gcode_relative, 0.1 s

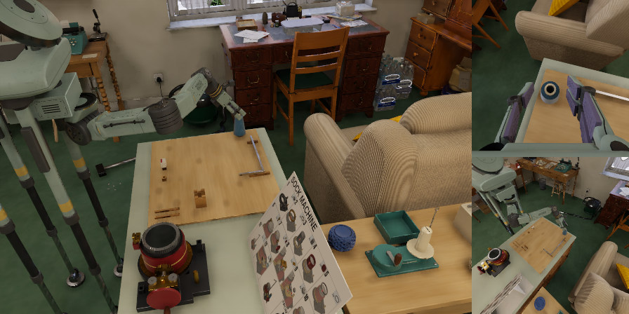R 824 197 141, 58 14 -80, 25 -97 1, 60. Base. Camera 617 -1242 942, 10 80 -59, 98 -17 -5

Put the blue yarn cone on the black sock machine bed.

G91 G1 X0.0 Y0.1 Z-10.0
